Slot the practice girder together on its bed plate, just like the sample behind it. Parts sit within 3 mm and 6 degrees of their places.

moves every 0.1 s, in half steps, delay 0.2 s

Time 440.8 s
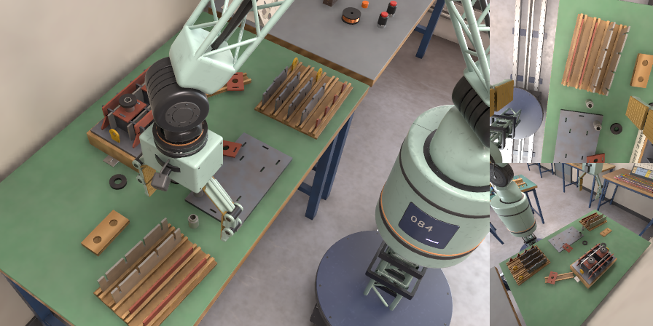C553 R478724387500600500416500554176e552550408

hold
R500500503 B501500500
R504500505 B503500500
R507500510 B506500500
R509500514 B509500500
R511500518 B511500500
R514500521 B513500500
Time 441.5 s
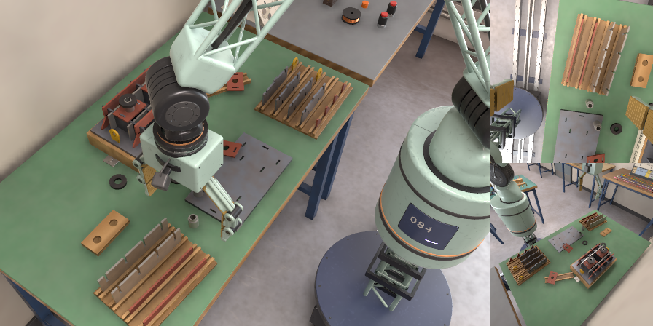C553 R478724387500600500416500554176e552549408

R516500525 B515500500
R516500525 B515500500
R516500525 B515500500
R515498524 B514500500
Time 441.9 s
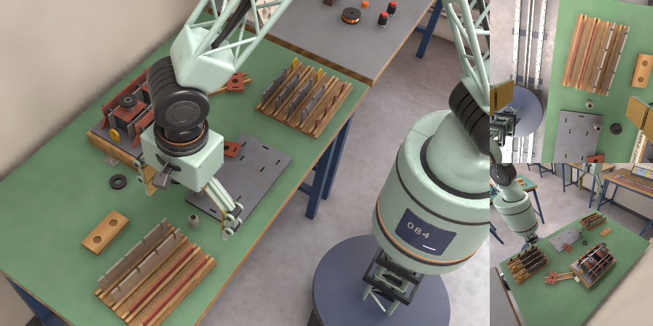C553 R478724387500600500416500554176e550548405

R514500521 B513500500
R512502517 B511500500
R509500514 B508499500
R506500509 B506500500
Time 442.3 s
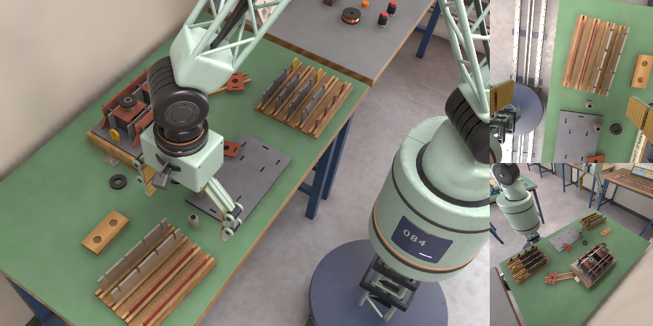C553 R478724387500600500416500554176e549546403

R502500507
hold
hold
hold
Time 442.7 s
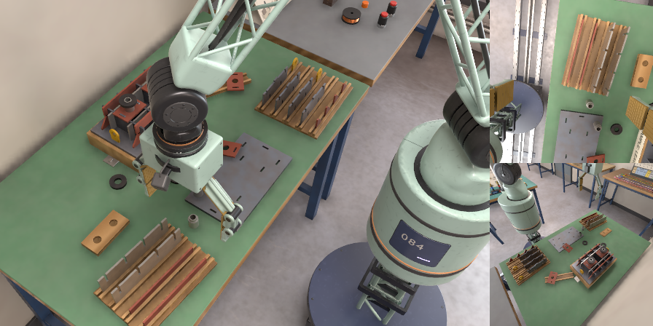C553 R478724387500600500416500554176e549546402

hold
hold
hold
R500500510500500500460
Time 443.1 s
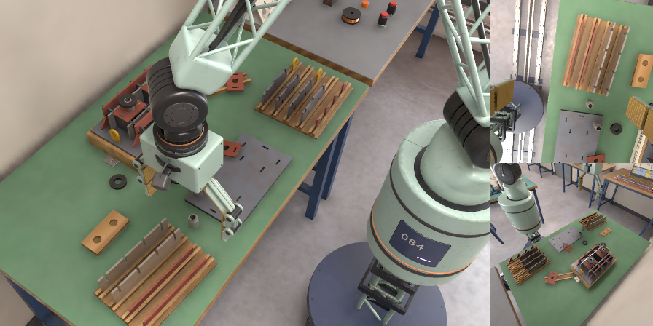C553 R478724387500600500416500554176e549546403

R499500522500500500460
R499498542500500500460
R499496562500500500460
R498496583500500500460
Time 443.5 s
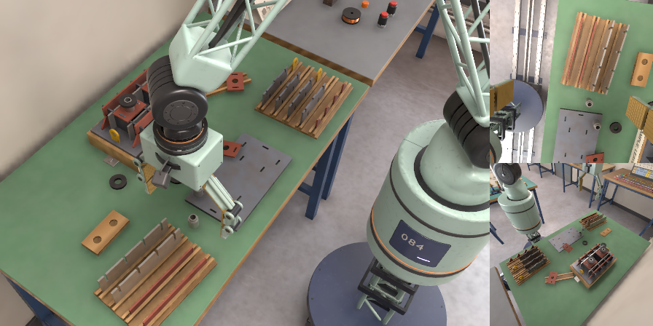C553 R478724390500600500416500554170e549546405

R498496596500500500460
R498496603502500501460
R498494606503500500460
R497494605503500500460
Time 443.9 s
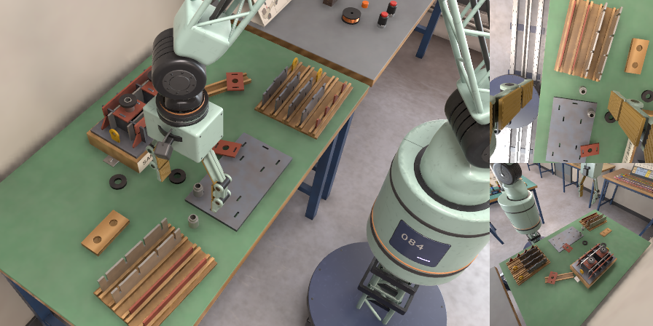C553 R478723408500600499416501554113e549545416

R496496602504500501460
R498498593506502499468
R499496579
R498498563
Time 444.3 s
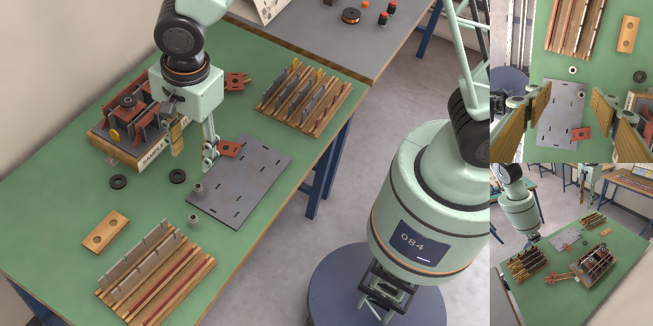C553 R478722432500600498416501554048e550544427

R500498550
R499500534
R497500520
R498500509
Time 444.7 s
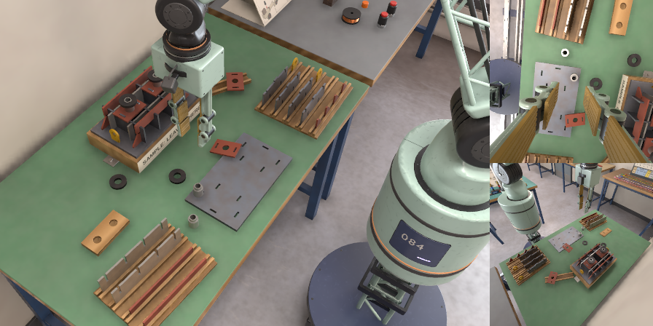C553 R477722442500600499416501555045e550545432

hold
hold
hold
hold
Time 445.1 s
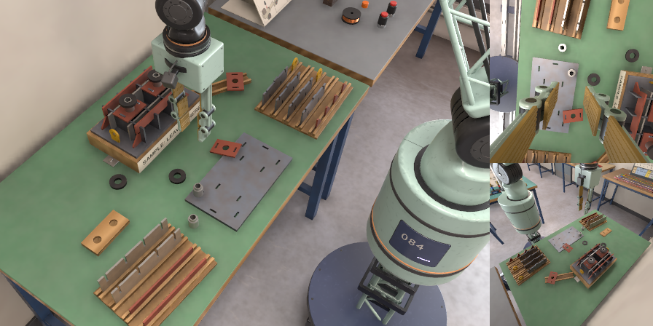C553 R477722444500600500416500555045e549545432

hold
R500502500
R500508500e502510501
R500520500e502520501
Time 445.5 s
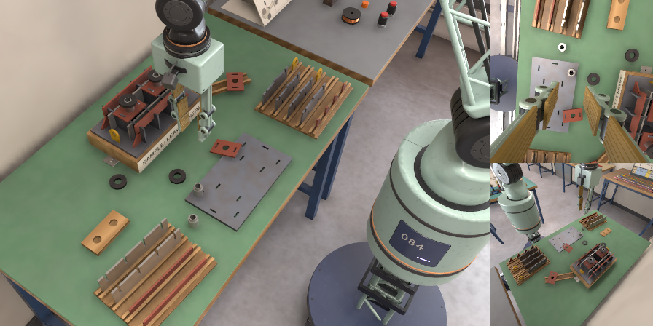C553 R477722444500600500416500555045e549545432

R500532500e502534501
R500542500e502540501
R500552500e496546502
R500552500e493546502
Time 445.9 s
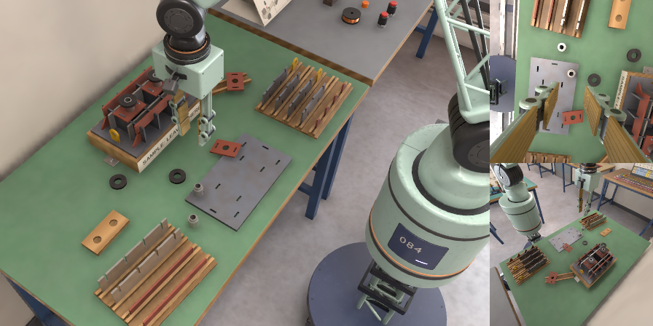C553 R477728444500600500416500555045e549551432

R499546502e499542502
R500544500e499542502
R500542500e502542501
R500544500e502542501
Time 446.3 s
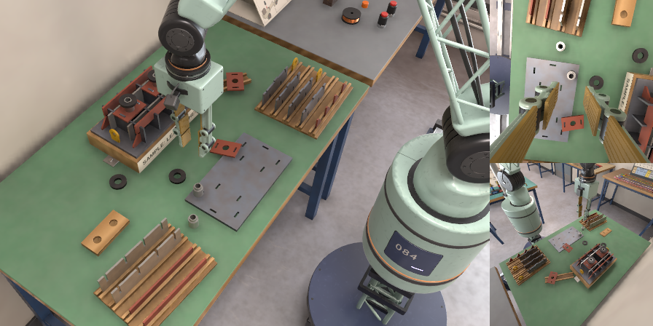C553 R477739444500600500416500555045e548561432

R503542500e502542501
R500542500e503540500
R500542500e502542501
R500544500e502542501
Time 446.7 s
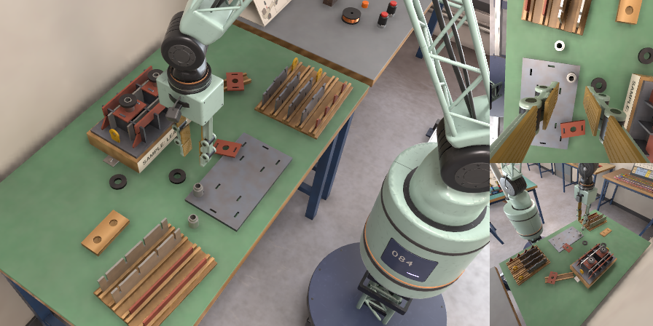C553 R477748444500600500416500555045e548570432

R500542500e503542500
R500544500e502542501
R500542500e502542501
R500542500e503542500
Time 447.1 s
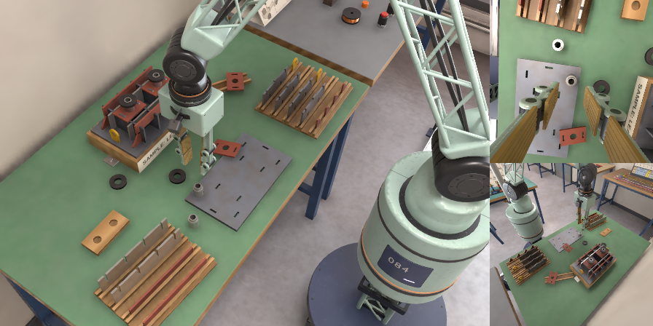C553 R477758444500600500416500555045e548579432

R500542500e503542500
R500544500e502542501
R500542500e502542501
R500538500e504540501
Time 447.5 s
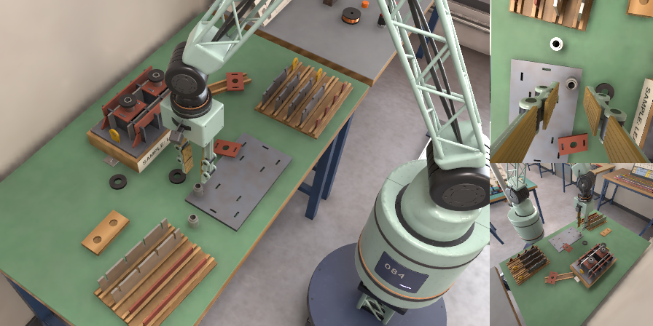C553 R477767444500600500416500555045e548588432

R500532500e510538500
R500522500e508528499
R500510500e504514501
hold
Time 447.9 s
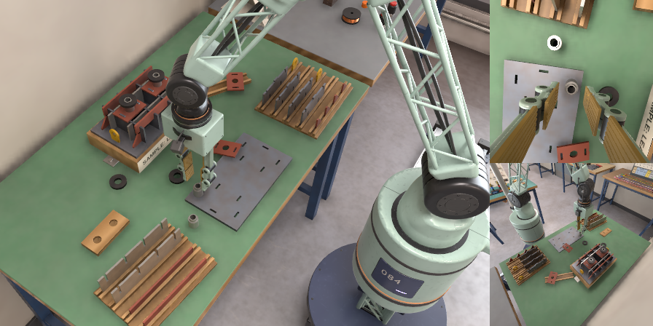C553 R477773444500600500416500555045e550596432

hold
R500510500
R500520500
R498534499499498502500
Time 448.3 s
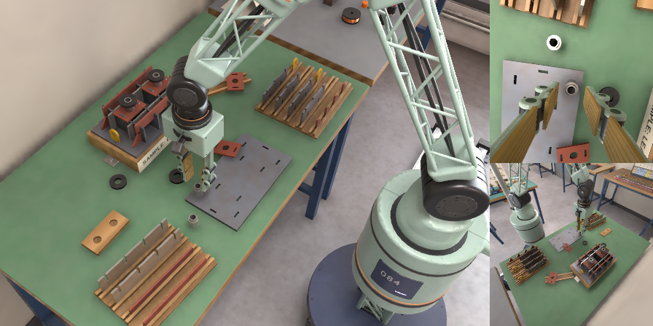C553 R477773444500600500416500555045e549596432

R500542500
R500542500
R500536500
R500524500
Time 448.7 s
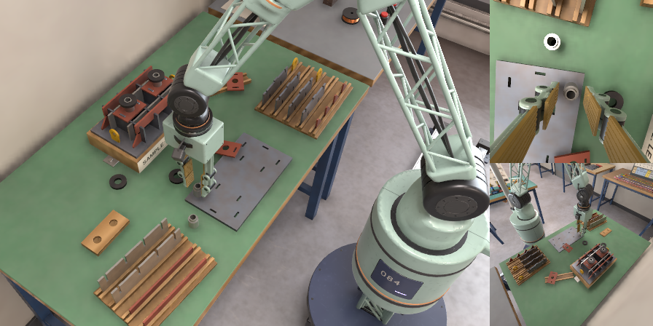C553 R477781444500600500416500554045e544600433

R500516500
R500506500
hold
hold
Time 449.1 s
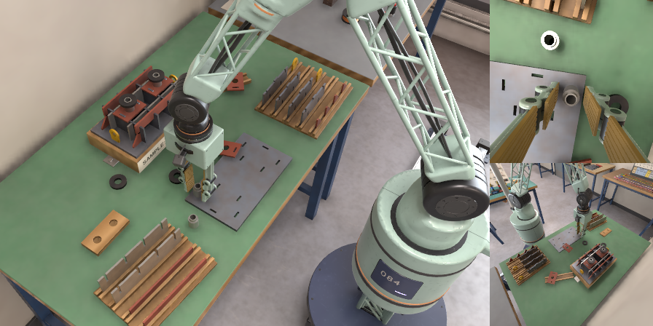C553 R477785444500600500416500554045e541602434

R500500500500500500460
R500500500500500500460
R500500500500500500460
R500500500500500500465
hold
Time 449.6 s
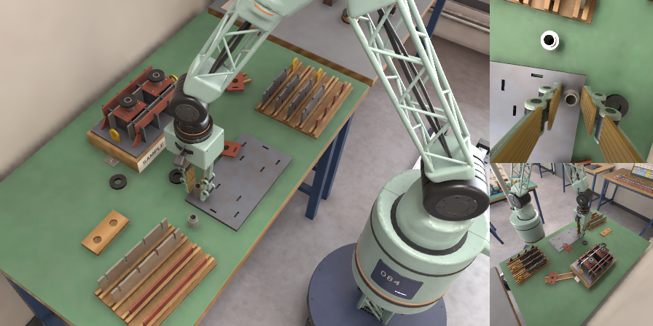C553 R477785444500600500416500554026e541601434

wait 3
R500490500
R499478502
R499456512
R496444525
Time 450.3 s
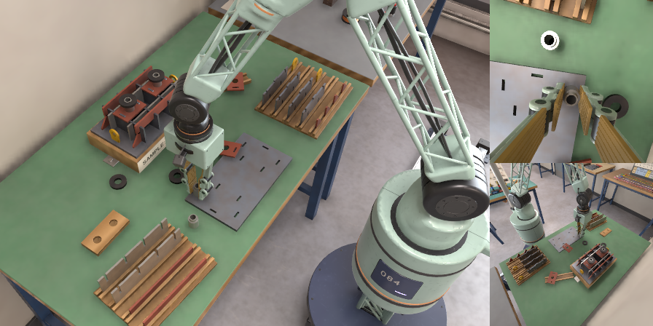C553 R477784444500600500416500554026e543600434

R495448546
R493470567
R490502580
R490526580
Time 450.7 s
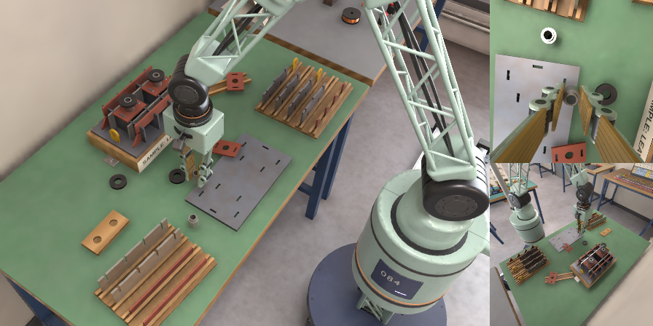C553 R476774451499600499416500554026e549597437

R489542572
R491544563
R495538554
R495532544
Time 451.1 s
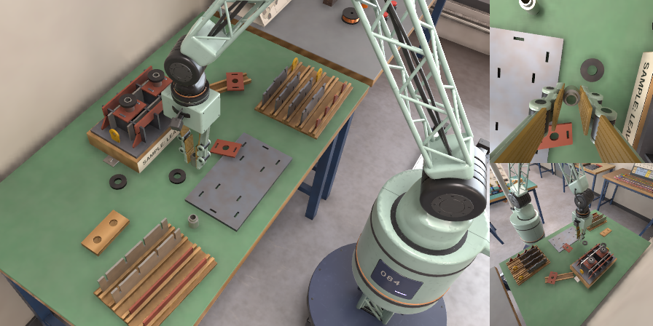C553 R474779467500600498416501554026e543602447

R497528530
R497526518
R500520507
R500514500
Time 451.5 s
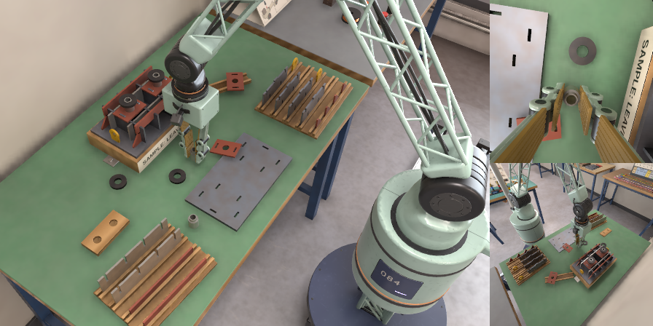C553 R473786475500600499416501554026e538606452

hold
hold
R500500500
hold
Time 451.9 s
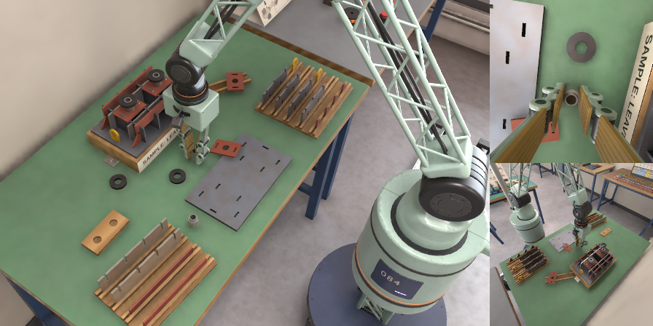C553 R473788475500600500416500554026e538607452

hold
hold
R500500500500500500519
hold
hold
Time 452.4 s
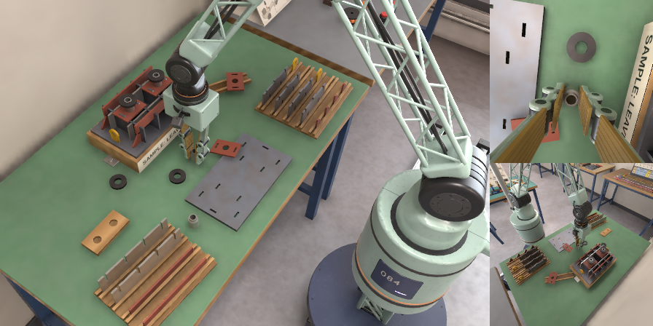C553 R473788475500600500416500554025e538607452

hold
hold
hold
R500490500
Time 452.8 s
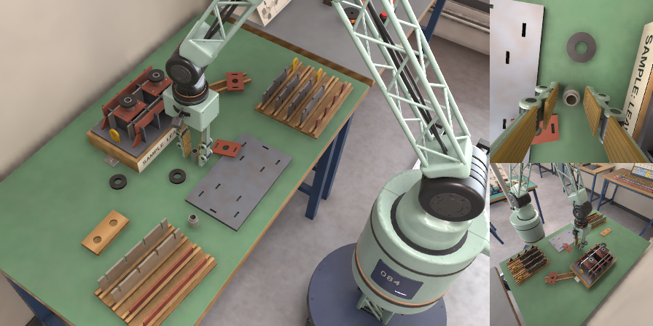C553 R473788475500600500416500554045e538607452

R500478500
R502452501500502500500
R503434502500508500500
R512428507501522498500
R522442511502540494500
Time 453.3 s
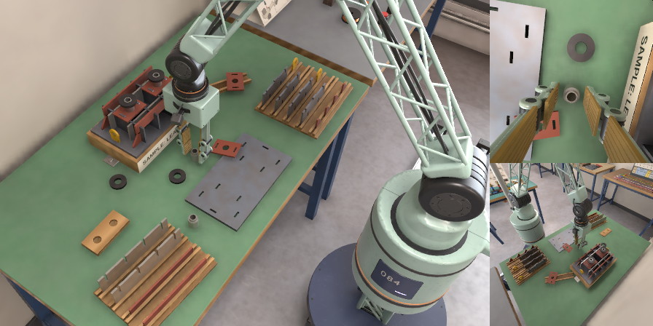C553 R473779476499600500417499556045e544602450

R529472514504556491500
R532498517503566490500
R536516519504570488500
R539520521502572487500
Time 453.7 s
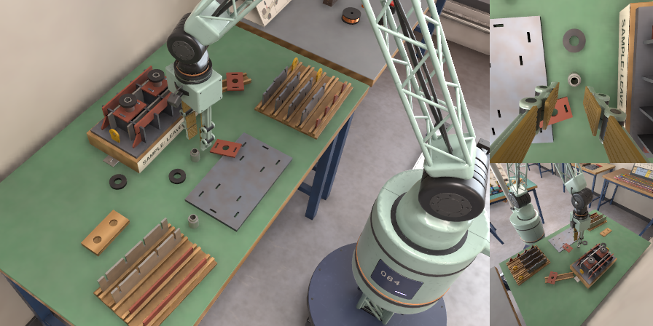C553 R479771478503600501443501582045e550599449

R537518520501574488500
R537518520500574487500
R535518516498566489500
R531520516497558490500
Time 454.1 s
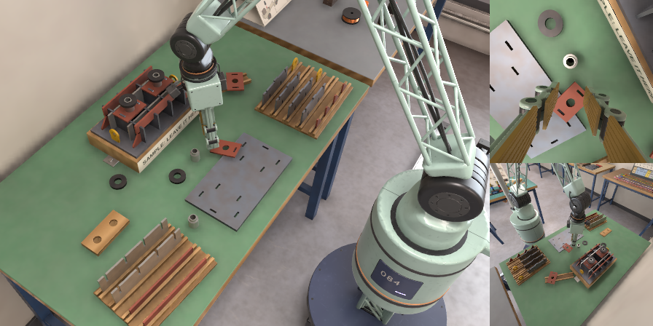C553 R486775482510599499487503599045e548601454

R525524514498548493500
R518532509498536493500
R514530505498524496500
R508522503500514497500
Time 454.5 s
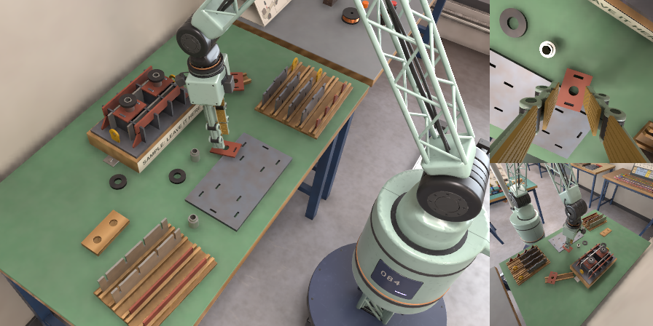C553 R492779485514599491528504596045e545604461

R503508502
hold
hold
R500500500500500500525
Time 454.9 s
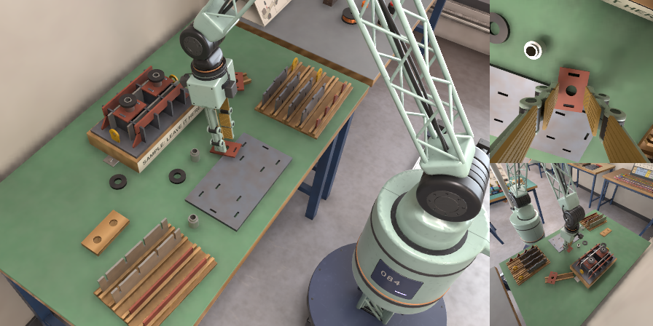C553 R493783486515598489536504593045e544606462

hold
hold
hold
hold
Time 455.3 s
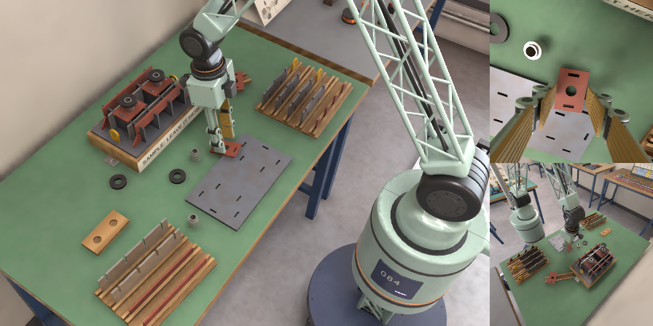C553 R493783486515598489536504593066e544606462

hold
R501504498
R501510498501502498500
R504518498501504498500
R504522498
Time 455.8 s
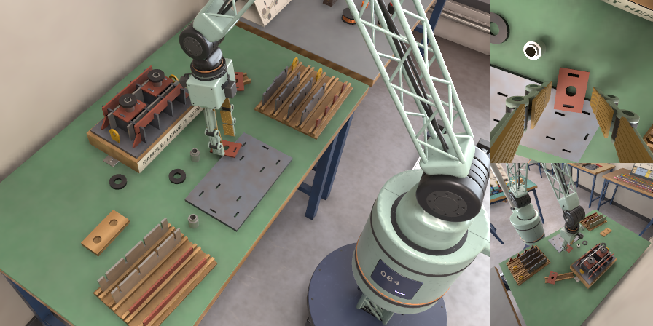C553 R493784486515598489536504593070e543606463

R504518498
R501510498
hold
R500500500
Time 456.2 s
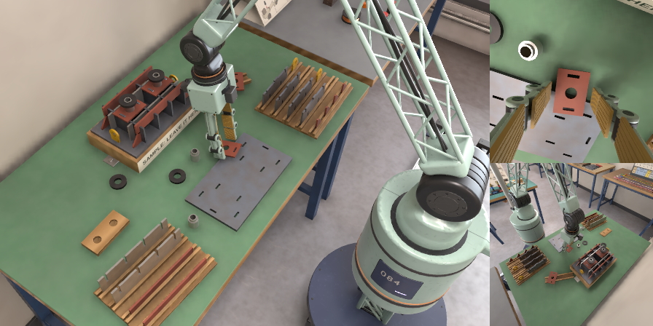C553 R494788485516598490538504592070e541608464

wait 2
R500500500500500500460
R500500500500500500460
R500500500500500500460
R500500500500500500460
